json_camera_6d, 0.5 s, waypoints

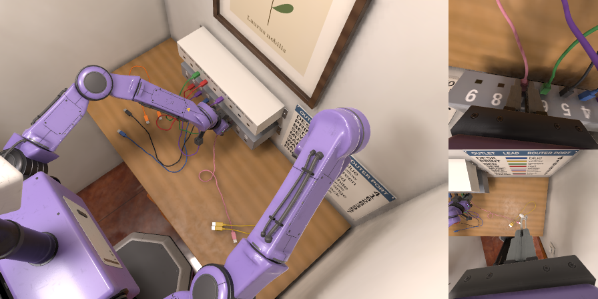R 187 51 718, 1 38 93, 76 59 -25, 4. L 7 -93 1242, 37 6 93, -63 -71 30, 14. Base. Camera 1220, 1 -40 -91
{"right": {"position": [0.187, 0.051, 0.718], "rotation": [0.647, -0.710, 0.279, 0.763, 0.595, -0.254], "gripper": 0.004}, "left": {"position": [0.007, -0.093, 1.242], "rotation": [-0.676, 0.701, 0.227, -0.635, -0.711, 0.304], "gripper": 0.014}, "base": [0.000, 0.000, 0.000]}

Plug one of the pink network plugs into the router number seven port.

{"right": {"position": [0.188, 0.051, 0.719], "rotation": [0.647, -0.710, 0.279, 0.763, 0.595, -0.254], "gripper": 0.000}, "left": {"position": [0.006, -0.091, 1.241], "rotation": [-0.676, 0.703, 0.222, -0.634, -0.708, 0.310], "gripper": 0.000}, "base": [0.000, 0.000, 0.000]}
